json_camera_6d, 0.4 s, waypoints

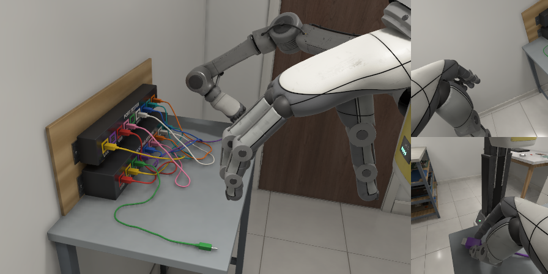R 138 -52 1322, 42 58 70, 62 38 -69, 5, tips 16 35 134, 17 64 136, 7 48 73, -11 44 64. L 91 39 343, -3 89 46, 100 7 -6, 104, tips 9 10 133, 25 -112 135, 6 -113 135, -11 -113 131. Base. Camera 585, 4 -89 -46
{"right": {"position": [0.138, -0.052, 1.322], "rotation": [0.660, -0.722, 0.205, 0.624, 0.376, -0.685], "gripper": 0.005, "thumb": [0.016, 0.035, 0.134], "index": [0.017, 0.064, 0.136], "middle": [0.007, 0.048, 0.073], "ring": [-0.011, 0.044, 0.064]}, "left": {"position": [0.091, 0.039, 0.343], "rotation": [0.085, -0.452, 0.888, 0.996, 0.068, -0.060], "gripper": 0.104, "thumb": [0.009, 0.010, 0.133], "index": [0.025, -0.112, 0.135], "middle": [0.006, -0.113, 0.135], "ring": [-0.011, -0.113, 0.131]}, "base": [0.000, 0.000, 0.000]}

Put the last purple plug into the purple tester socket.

{"right": {"position": [0.133, -0.062, 1.311], "rotation": [0.660, -0.723, 0.204, 0.623, 0.375, -0.686], "gripper": 0.000, "thumb": [0.017, 0.049, 0.130], "index": [0.019, 0.050, 0.131], "middle": [0.007, 0.048, 0.069], "ring": [-0.011, 0.045, 0.061]}, "left": {"position": [0.091, 0.040, 0.343], "rotation": [0.085, -0.453, 0.888, 0.996, 0.069, -0.060], "gripper": 0.104, "thumb": [0.009, 0.010, 0.133], "index": [0.025, -0.112, 0.135], "middle": [0.006, -0.113, 0.135], "ring": [-0.011, -0.113, 0.131]}, "base": [0.000, 0.000, 0.000]}
